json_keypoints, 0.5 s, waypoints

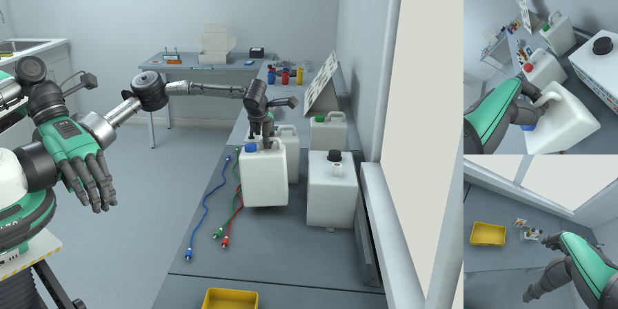R 430 51 1226, 0 0 -100, 100 0 0, 96, tips 15 -12 123, 21 106 124, 4 106 125, -13 107 122, -28 104 102. L 354 698 1071, 0 1 -100, 45 -89 -1, 0, tips 15 -48 121, 24 -51 124, 8 -57 125, -10 -42 56, -22 -42 51. Base. Camera 1068 -303 1600, -59 69 -41, 77 64 -2
{"right": {"points": [430.0, 51.8, 1345.7, 371.8, 51.4, 1225.9, 487.8, 51.4, 1225.6], "thumb": [15.0, -12.0, 123.1], "index": [21.1, 105.6, 124.2], "middle": [4.0, 106.3, 125.3], "ring": [-12.5, 106.7, 121.6], "little": [-28.1, 104.4, 102.2]}, "left": {"points": [354.0, 697.1, 1191.4, 359.0, 689.3, 1071.3, 350.0, 707.1, 1071.5], "thumb": [14.8, -48.4, 121.2], "index": [23.8, -51.3, 123.9], "middle": [8.2, -57.1, 124.6], "ring": [-10.1, -42.4, 56.1], "little": [-21.7, -41.6, 51.1]}, "base": [0.0, 0.0, 0.000]}

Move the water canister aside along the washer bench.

{"right": {"points": [428.0, 47.8, 1346.4, 369.8, 47.9, 1226.5, 485.8, 48.0, 1226.3]}, "left": {"points": [356.9, 689.1, 1202.5, 360.9, 681.5, 1082.4, 351.9, 699.3, 1082.6], "thumb": [21.4, -83.8, 96.5], "index": [18.3, -32.6, 114.0], "middle": [5.0, -37.3, 112.5], "ring": [-10.2, -42.6, 56.0], "little": [-21.1, -41.0, 51.7]}, "base": [-0.2, 0.5, 0.000]}
